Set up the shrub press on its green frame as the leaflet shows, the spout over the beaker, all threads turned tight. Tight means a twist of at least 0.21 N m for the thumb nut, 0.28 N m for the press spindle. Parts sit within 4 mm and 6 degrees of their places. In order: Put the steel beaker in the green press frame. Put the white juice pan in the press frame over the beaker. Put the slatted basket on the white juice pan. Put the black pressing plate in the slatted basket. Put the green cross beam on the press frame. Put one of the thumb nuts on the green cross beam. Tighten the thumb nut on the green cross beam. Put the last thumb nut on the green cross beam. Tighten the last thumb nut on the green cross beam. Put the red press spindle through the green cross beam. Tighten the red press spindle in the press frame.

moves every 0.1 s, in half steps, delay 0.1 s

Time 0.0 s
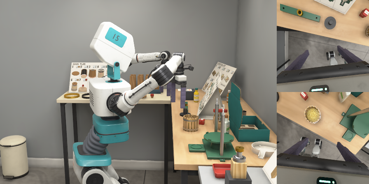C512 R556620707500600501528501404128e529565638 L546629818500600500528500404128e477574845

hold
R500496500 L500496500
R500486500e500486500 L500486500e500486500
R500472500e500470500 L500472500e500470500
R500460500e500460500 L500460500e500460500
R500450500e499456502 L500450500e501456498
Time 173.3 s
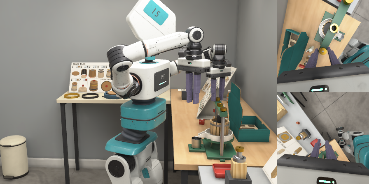C512 R555582573500600500433500574022e484536566 L605607679500600500419500442041e610555753

L500500500500398500500e493480504
L500500500500394500500
L500500500500392500500
L500500500500394500500
L500500500500394500500e493482504
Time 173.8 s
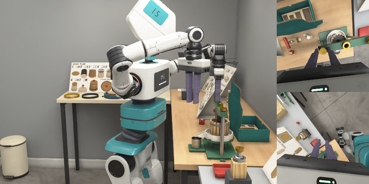C512 R555582573500600500433500574022e484536566 L605607679500600500504500400041e608551753

L500500500500394500500
L498500499500394500500e490478506
L500500500498394499500
L500500500498392499500
L500500500499392502500e489478503
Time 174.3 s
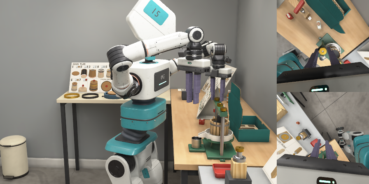C512 R555582573500600500433500574022e484536566 L605607679500600500587500450041e605545754

L501498498500394500500
L500498500500394500500
L498500499500394500500
L500500500500394500500e487476501
L500500500500394500500
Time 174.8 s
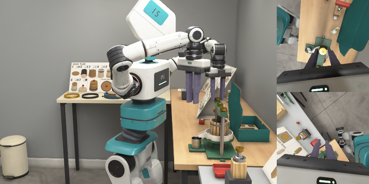C512 R555582573500600500433500574022e484536566 L605607679500600500589500546041e602539754

L500500500500394500500
L500500500500394500500e484474498
L500500500500394500500
L500500500500392500500
L500500500500392500500
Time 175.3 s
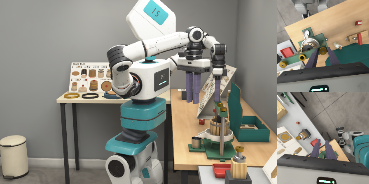C512 R555582573500600500433500574022e484536566 L605607679500600500508500600041e598533754

L500500500500394500500e477470494
L500500500500394500500
L500498500500394500500
L502498501500402500500
L500500500500438500500
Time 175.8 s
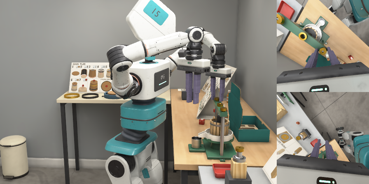C512 R555582573500600500433500574022e484536566 L605607679500600500422500562041e592525752

hold
L500500500
L500500500502500501460
hold
L500500500
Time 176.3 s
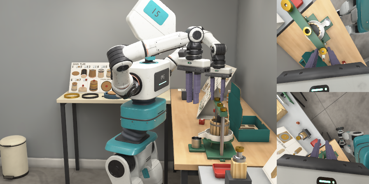C512 R555582573500600500433500574022e484536566 L605607679500600501416500554041e592524751

hold
hold
hold
L500500500500508500500
L500500500500544500500
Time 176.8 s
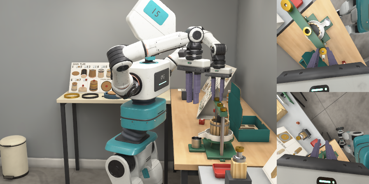C512 R555582573500600500433500574022e484536566 L605607679500600501417500556031e592525751

L500500500500584500500e516518509
L500500500498602499500
L500500500500604500500
L500500500500606500500
L500500500500606500500e517526507
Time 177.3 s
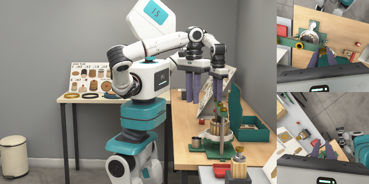C512 R555582573500600500433500574022e484536566 L605607679501600500492500600031e598532753

L500500500500604500500
L500500500500604500500
L500500500500606500500e515524504
L500500500500606500500
L501500498500606500500
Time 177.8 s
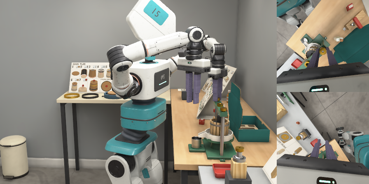C512 R555582573500600500433500574022e484536566 L605607679501600500579500561031e602538755

L500500500500606500500e512522501
L500500500500604500500
L500500500500604500500
L500500500500606500500e509518496
L500500500500606500500
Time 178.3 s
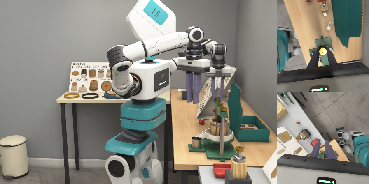C512 R555582573500600500433500574022e484536566 L605607679500600499594500467031e605544755

L498500499500604500500
L498500499500604500500e508516494
L498500499500606500500
L498500499500606500500
L498500499500606500500
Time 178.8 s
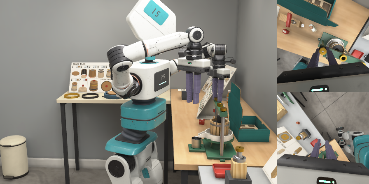C512 R555582573500600500433500574022e484536566 L605607679500600500524500403031e608550754

L498500499500602500500e505512495
L498500499500584500500
L498500499500564500500
L500500500500554500500
L500500500500550500500
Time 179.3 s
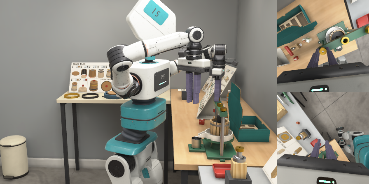C512 R555582573500600500433500574022e484536566 L605607679500600500453500412031e609553753

L500500500500532500500
hold
hold
L500500500500516500500
L500500500500526500500
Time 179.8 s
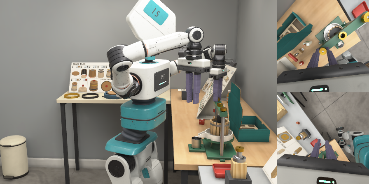C512 R555582573500600500433500574022e484536566 L605607679500600500439500421031e609554753

L500500500500520500500
hold
hold
L499500502500502500510
hold
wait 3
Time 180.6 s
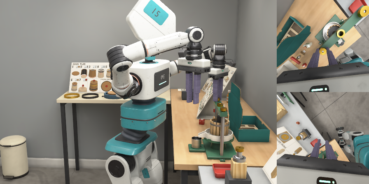C512 R555582573500600500433500574022e484536566 L605607679500600500433500426030e609555753

hold
hold
hold
L499478498
L500456500e493476496
